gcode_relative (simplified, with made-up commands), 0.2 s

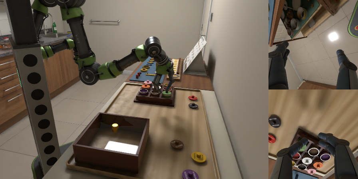R 421 -507 121, 0 1 -100, -98 21 0, 29, tips 0 -23 145, 12 22 147, -12 22 146. L 308 218 57, 57 0 -82, -82 0 -57, 126, tips 0 75 145, 12 -74 147, -12 -74 147. Base. Camera -215 -1165 510, 52 75 -40, 82 -57 1

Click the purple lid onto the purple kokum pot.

T1 G91 G1 X-23.5 Y-40.1 Z-0.5 A0.0 B0.0 C-3.8 S30.1
T2 G91 G1 X-0.1 Y-0.3 Z0.1
